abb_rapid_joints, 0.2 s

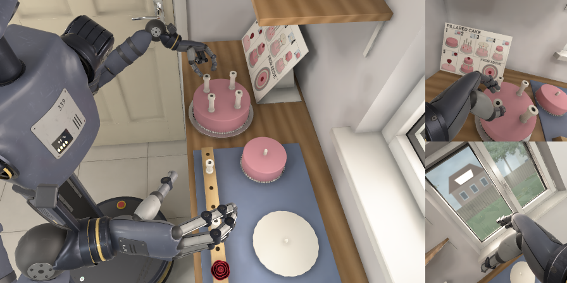R joints 44 39 -10 137 -133 67 -81, 492 -118 539, 37 91 -20, 92 -32 21, 96, tips 15 -12 123, 21 106 124, 4 106 125, -13 107 122, -28 104 102. L joints -31 12 67 125 68 -67 25, 291 511 189, 58 -41 -70, -61 -79 -4, 39, tips 15 -20 124, 24 -74 126, 7 -74 125, -10 -41 66, -21 -39 59. Torso joints 821. Base. Camera 571 -314 980, -17 55 -82, 95 31 2
T_ROB_R: MoveAbsJ [43.7,39.1,-10.3,137.1,-132.5,67.3,-81.5], vmax, fine, tool0;
T_ROB_R: g_MoveTo 96.0;
T_ROB_R: Set_thumb [15.0,-12.1,123.1];
T_ROB_R: Set_index [21.1,105.7,124.2];
T_ROB_R: Set_middle [4.0,106.3,125.3];
T_ROB_R: Set_ring [-12.5,106.7,121.6];
T_ROB_R: Set_little [-28.1,104.4,102.2];
T_ROB_L: MoveAbsJ [-31.2,11.5,67.4,125.5,68.4,-67.4,25.0], vmax, fine, tool0;
T_ROB_L: g_MoveTo 39.4;
T_ROB_L: Set_thumb [15.1,-19.7,124.4];
T_ROB_L: Set_index [24.0,-74.0,125.6];
T_ROB_L: Set_middle [6.5,-74.1,125.2];
T_ROB_L: Set_ring [-9.5,-40.6,65.7];
T_ROB_L: Set_little [-21.2,-38.8,59.3];
Set_torso [821.0];
Set_base [0.0,0.0,0.0];

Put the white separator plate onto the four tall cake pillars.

T_ROB_R: MoveAbsJ [43.6,39.2,-10.2,137.0,-132.4,67.2,-81.6], vmax, fine, tool0;
T_ROB_R: Set_thumb [14.9,-12.0,123.1];
T_ROB_L: MoveAbsJ [-31.0,16.4,66.3,126.4,70.6,-70.3,24.2], vmax, fine, tool0;
T_ROB_L: g_MoveTo 39.6;
T_ROB_L: Set_thumb [14.8,-19.9,124.4];
T_ROB_L: Set_index [24.0,-74.7,125.5];
T_ROB_L: Set_middle [6.5,-74.5,125.1];
T_ROB_L: Set_little [-21.0,-38.8,59.4];
